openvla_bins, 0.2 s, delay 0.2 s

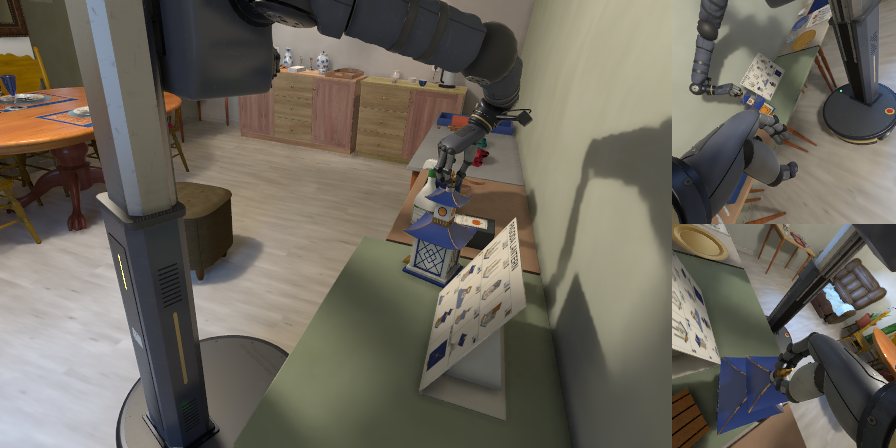R 285 -106 974, -7 89 45, -93 10 -35, 9, tips 15 36 124, 24 60 125, 6 60 124, -10 43 57, -22 42 51. L -226 -423 1213, -4 88 47, -50 -43 75, 36, tips 15 -21 124, 24 -72 125, 6 -72 125, -10 -40 66, -22 -39 59. Base. Camera 607, 6 -88 -47

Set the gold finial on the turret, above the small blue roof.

128 128 128 126 172 152 0 128 128 128 128 128 128 128 128 128 128 128 128 128 128 128 128 128 128 128 128 128 95 128 128 128 128 128 128 128 128 128 128 128 128 128 128 128 128 128 128
